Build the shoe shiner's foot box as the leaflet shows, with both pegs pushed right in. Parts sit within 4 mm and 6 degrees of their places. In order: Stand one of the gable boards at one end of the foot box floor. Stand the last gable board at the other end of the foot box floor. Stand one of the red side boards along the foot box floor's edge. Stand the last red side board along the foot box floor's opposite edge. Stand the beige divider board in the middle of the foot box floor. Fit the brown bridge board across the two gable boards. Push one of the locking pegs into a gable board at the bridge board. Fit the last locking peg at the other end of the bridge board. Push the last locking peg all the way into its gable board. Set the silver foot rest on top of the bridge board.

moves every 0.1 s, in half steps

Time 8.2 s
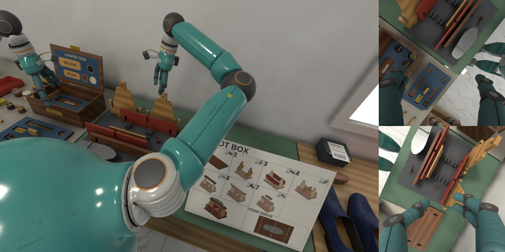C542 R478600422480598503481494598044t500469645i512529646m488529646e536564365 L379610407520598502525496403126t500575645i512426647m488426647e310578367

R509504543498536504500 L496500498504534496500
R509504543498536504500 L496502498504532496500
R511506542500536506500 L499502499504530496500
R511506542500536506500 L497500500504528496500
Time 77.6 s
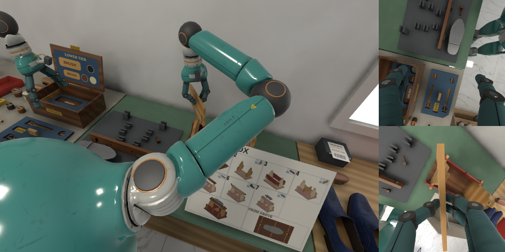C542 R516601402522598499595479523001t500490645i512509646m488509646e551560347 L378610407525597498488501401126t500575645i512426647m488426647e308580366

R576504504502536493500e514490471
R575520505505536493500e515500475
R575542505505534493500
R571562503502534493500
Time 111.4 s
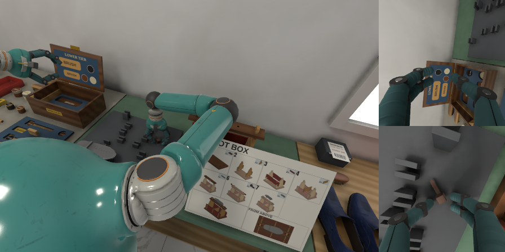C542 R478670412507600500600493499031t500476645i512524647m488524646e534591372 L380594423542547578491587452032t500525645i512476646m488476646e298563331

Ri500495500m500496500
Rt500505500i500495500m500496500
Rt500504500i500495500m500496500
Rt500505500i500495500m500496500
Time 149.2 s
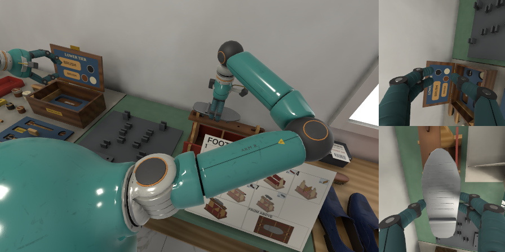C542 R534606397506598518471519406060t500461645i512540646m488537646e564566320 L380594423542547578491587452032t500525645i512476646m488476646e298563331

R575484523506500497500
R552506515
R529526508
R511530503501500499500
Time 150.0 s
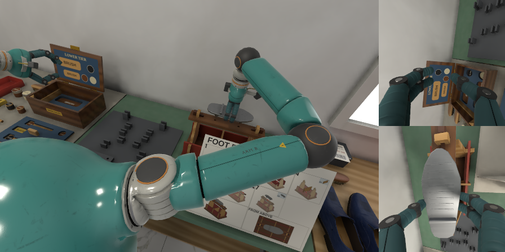C542 R549610402507597522471523407060t500461645i512540646m488537646e565567318 L380594423542547578491587452032t500525645i512476646m488476646e298563331

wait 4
R499504499
R499512499501500501500
R499514499
R499512499
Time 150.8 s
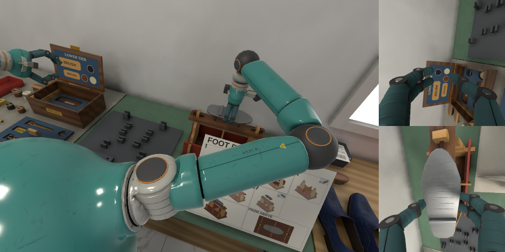C542 R549612401506597522471523407060t500461645i512540646m488537646e566567317 L380594423542547578491587452032t500525645i512476646m488476646e298563331

R500508500
R500506500
R500504497
R499502496
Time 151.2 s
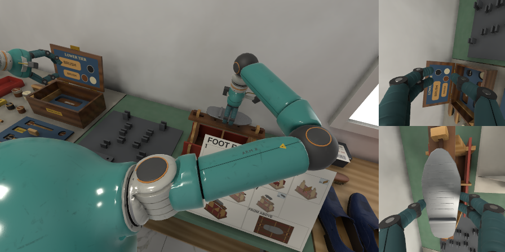C542 R549614401506597522471523407060t500461645i512540646m488537646e566568316 L380594423542547578491587452032t500525645i512476646m488476646e298563331

R499500496497500500500
R497500497494500503500
R500500503490500504500
R502500509486500505500
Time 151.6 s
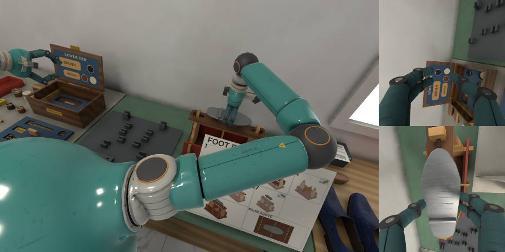C542 R549614401505598518471519406060t500461645i512539646m488537646e566568318 L380594423542547578491587452032t500525645i512476646m488476646e298563331

R504500510481500506500
R504500510483500505500e490498539
R501500507
R500498503497500500500
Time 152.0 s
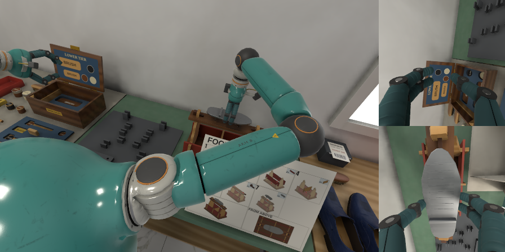C542 R549614403502600508471508405060t500461645i512539646m488537646e564568325 L380594423542547577491587452032t500525645i512476646m488476646e298563331

hold
hold
hold
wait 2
R500502503494500503500
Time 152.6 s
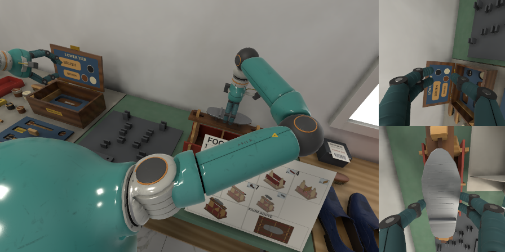C542 R549614403502600507471507405060t500461645i512539646m488537646e564568326 L380594423542547578491587452032t500525645i512476646m488476646e298563331

R501506504490500504500
R501508504
R500508503
R500504500
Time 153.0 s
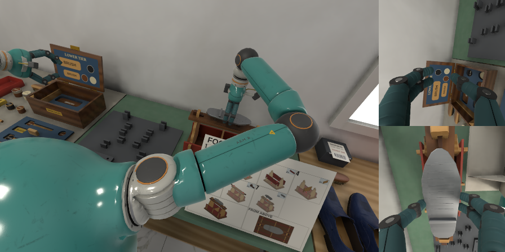C542 R549616404500600502471502404060t500461645i512539646m488537646e563569329 L380594423542547578491587452032t500525645i512476646m488476646e298563331

R500502500t500525494i500478496m500478496
Rt500509499i500493499m500492499
Rt500499500i500501500m500501500
Rt500498500i500502500m500502500
Rt500497500i500503500m500503500
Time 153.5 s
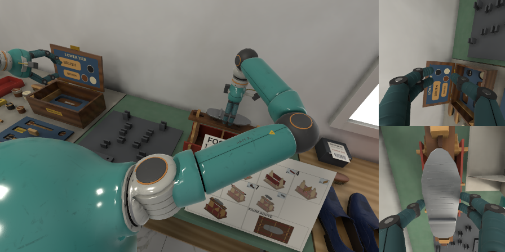C542 R549616404500600503471503404065t500458645i512542646m488539646e563569329 L380594423542547578491587452032t500525645i512476646m488476646e298563331

Rt500497500i500504500m500504500
Rt500491500i500509500m500510500
Rt500493500i500506500m500508500
hold
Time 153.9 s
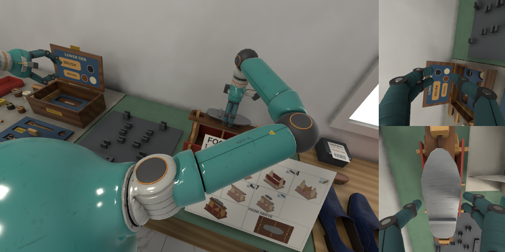C542 R549616404500600503471503404080t500451645i512549647m488548646e563569329 L380594423542547578491587452032t500525645i512476646m488476646e298563331

hold
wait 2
R500478500
R499454499
R498436491
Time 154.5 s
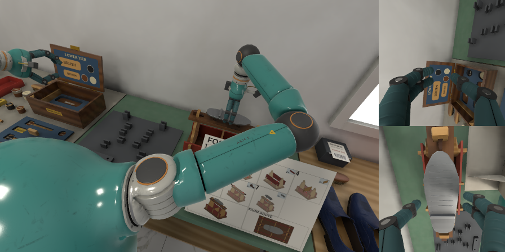C542 R549612403500600503471503404081t500450645i512549647m488548646e563568329 L380594423542547578491587452032t500525645i512476646m488476646e298563331

R497426481
R497420467
R496420460
R497436464
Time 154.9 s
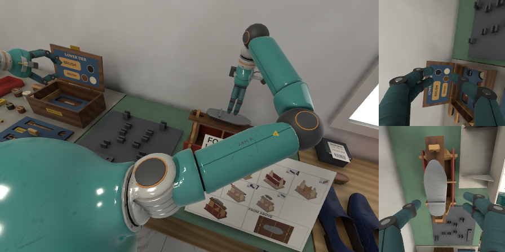C542 R549595397500600503471503404081t500450645i512549647m488548646e562564327 L380594423542547578491587452032t500525645i512476646m488476646e298563331

R497458476
R498480489
hold
hold
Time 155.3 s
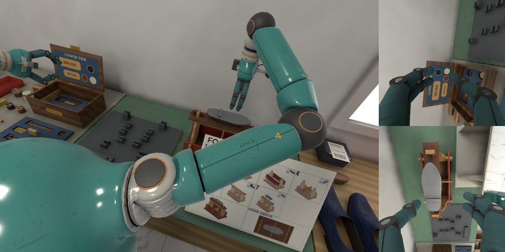C542 R548589394500600503471503404081t500450645i512549647m488548646e562563325 L380594423542547578491587452032t500525645i512476646m488476646e298563331

R500500500
hold
hold
hold
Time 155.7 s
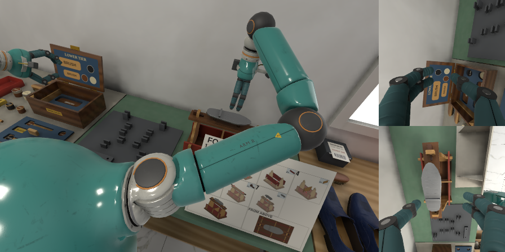C542 R548589394500600503471503404081t500450645i512549647m488548646e562563326 L380594423542547578491587452032t500525645i512476646m488476646e298563331

hold
hold
hold
hold
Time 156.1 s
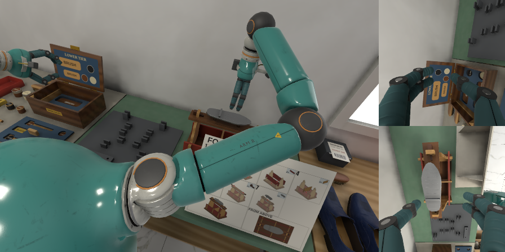C542 R548589394500600503471503404081t500450645i512549647m488548646e562563326 L380594423542547578491587452032t500525645i512476646m488476646e298563331

done
